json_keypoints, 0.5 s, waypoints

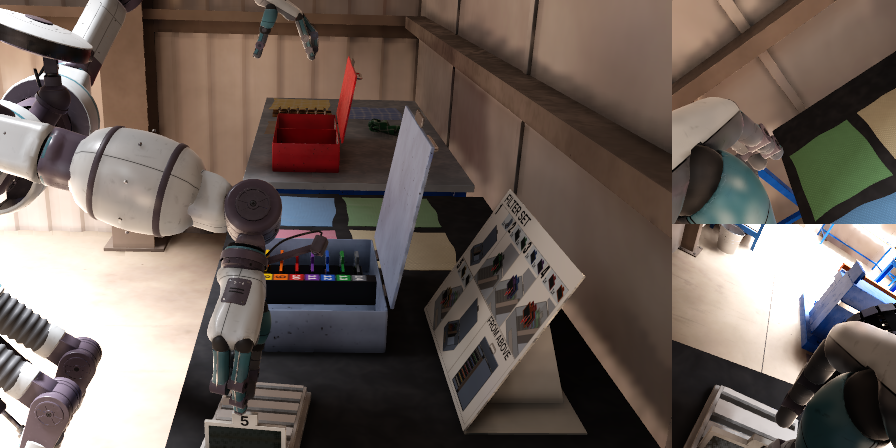R 666 -849 966, 1 -4 -100, -25 -97 4, 5, tips 21 40 153, 24 76 155, 9 54 93. L 686 307 1282, 0 0 -100, -100 0 0, 119, tips 21 13 152, 30 -130 154, 6 -130 154. Base. Camera 745 -1747 1535, 4 94 -34, 100 -3 3
{"right": {"points": [665.1, -844.2, 1085.6, 668.8, -837.4, 965.2, 662.6, -861.3, 966.2], "thumb": [21.1, 40.1, 153.1], "index": [23.7, 76.0, 154.9], "middle": [8.8, 54.5, 92.7]}, "left": {"points": [686.0, 306.7, 1401.6, 616.6, 306.6, 1281.6, 755.6, 306.7, 1281.7], "thumb": [21.4, 13.5, 151.9], "index": [30.0, -129.6, 153.6], "middle": [5.8, -130.1, 154.5]}, "base": [0.0, 0.0, 0.000]}

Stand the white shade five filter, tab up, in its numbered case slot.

{"right": {"points": [665.8, -844.3, 1058.2, 668.8, -837.0, 937.9, 662.7, -860.8, 938.8], "thumb": [21.2, 40.1, 153.1], "index": [23.2, 76.2, 154.9], "middle": [8.8, 54.4, 92.8]}, "left": {"points": [686.0, 306.8, 1401.7, 616.6, 306.6, 1281.6, 755.6, 306.7, 1281.7]}, "base": [-0.1, 0.0, 0.000]}
